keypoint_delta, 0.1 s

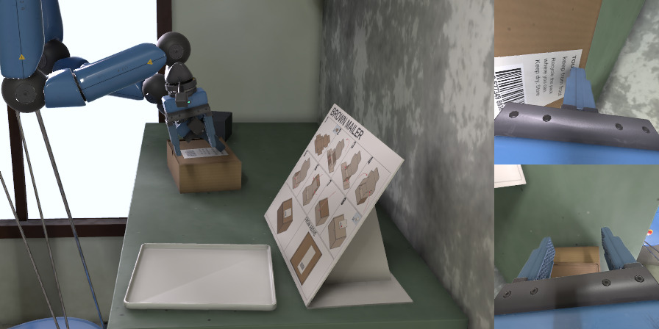R -110 436 1525, 20 98 5, -95 21 -24, 70. L -63 502 1755, 69 70 18, 68 -71 17, 0. Base. Camera 593, 1 30 95, 100 -2 0

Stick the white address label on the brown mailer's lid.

R501500500500501500500501500 L499503500499502500499502500 B500500500
